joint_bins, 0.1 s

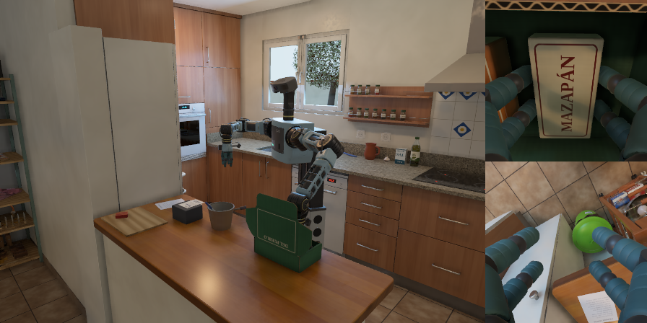R joints 84 68 -83 131 89 -93 -28, 367 -227 1136, 1 -2 -100, 0 100 -2, 46, tips 18 -31 131, 19 31 131, -19 31 131, -19 -31 131. L joints 41 98 -83 76 109 -52 -87, 274 651 961, 0 0 -100, -51 86 0, 49, tips 19 32 130, 19 -33 131, -19 -33 131, -19 32 131. Torso joints 863. Base. Camera 782 1749 1627, -25 -94 -23, -97 25 -1

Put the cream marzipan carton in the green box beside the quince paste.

128 128 128 128 128 128 128 105 128 128 128 128 128 128 128 128 128 128 128 128 128 128 128 128 128 128 128 122 128 130 128 128 126 128 128 126 128 128 130 128 128 128 128 128
